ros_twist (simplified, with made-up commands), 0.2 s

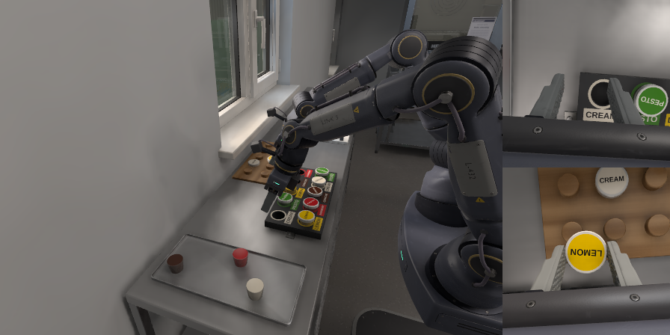R 606 -151 78, 42 0 -91, 0 -100 1, 46. L 538 116 87, 34 0 -94, 0 -100 0, 49. Base. Camera 335 729 556, 33 -81 -49, -93 -37 -3

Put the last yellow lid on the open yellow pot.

right_twist: {linear: {x: -0.139, y: 0.161, z: 0.000}, angular: {x: 0.00, y: 0.00, z: 0.00}}
right_gripper: {position: 0.044}
left_twist: {linear: {x: 0.028, y: 0.242, z: 0.002}, angular: {x: 0.00, y: 0.00, z: 0.00}}
left_gripper: {position: 0.049}
cmd_vel: {linear: {x: 0.000, y: 0.000}, angular: {z: 0.00}}
